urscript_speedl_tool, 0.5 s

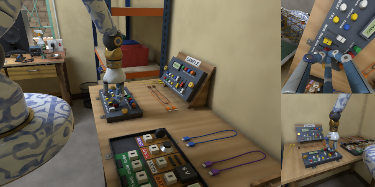R -100 362 687, 0 100 1, 94 -1 34, 0, tips 0 -8 147, 7 4 148, -7 4 148. Base. Camera 426, 1 43 90, 100 -1 0

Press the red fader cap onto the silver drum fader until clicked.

speedl(in_tool([0.000, -0.001, 0.019, 0.00, 0.00, 0.14]), a=5)
rq_move(255)
set_thumb([0.000, 0.015, -0.008])
set_index([-0.018, -0.011, -0.013])
set_middle([0.018, -0.010, -0.013])
set_base([0.000, 0.000, 0.000])
